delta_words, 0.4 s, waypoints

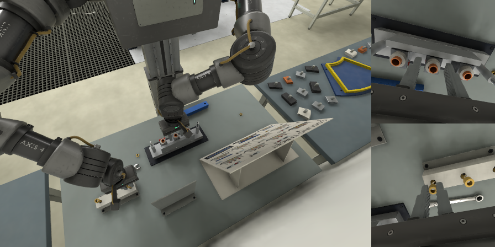R -229 665 137, 0 100 0, -90 0 -44, 13. L -50 648 344, 0 100 -1, -90 0 -44, 42. Base. Camera 741, -1 85 53, 100 1 0

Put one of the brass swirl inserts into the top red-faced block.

R right 6 up 63 away 3 tipaway 0 close 13 L right 15 up 36 away 31 ccw 10
